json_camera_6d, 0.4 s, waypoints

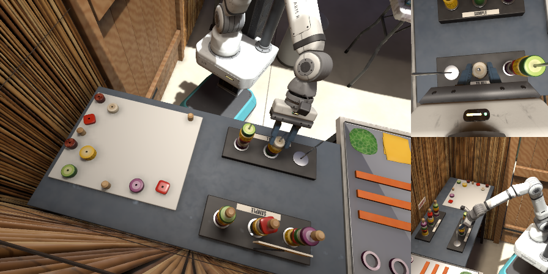R 222 15 642, -19 84 52, -97 -24 5, 35. Camera 665, 6 -45 -89
{"arm": {"position": [0.222, 0.015, 0.642], "rotation": [-0.164, 0.492, -0.855, -0.969, -0.243, 0.046], "gripper": 0.035}}

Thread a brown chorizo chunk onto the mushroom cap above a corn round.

{"arm": {"position": [0.223, 0.012, 0.642], "rotation": [-0.165, 0.492, -0.855, -0.969, -0.243, 0.047], "gripper": 0.048}}
